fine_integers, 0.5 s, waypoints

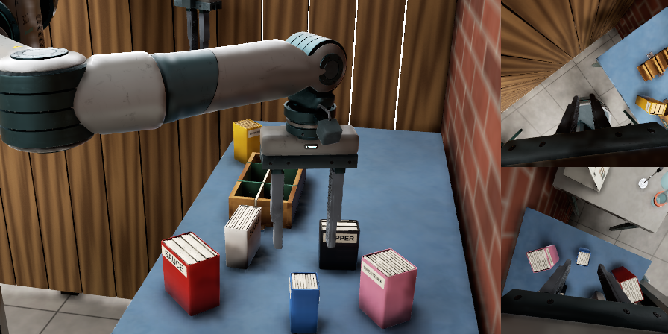R 590 -483 155, -1 0 -100, -100 3 1, 66. L 450 449 209, 0 0 -100, 72 -69 0, 26. Base. Camera 444 -1302 627, 8 91 -40, 100 -8 0
59002,-48290,15498,21868,-22471,-66,6567,45027,44895,20881,28862,12382,-25,2618,0,0,0

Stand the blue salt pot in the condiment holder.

59233,-48267,6917,21099,-23255,11,6567,44952,45026,20824,28861,12382,-32,2618,-4,3,5
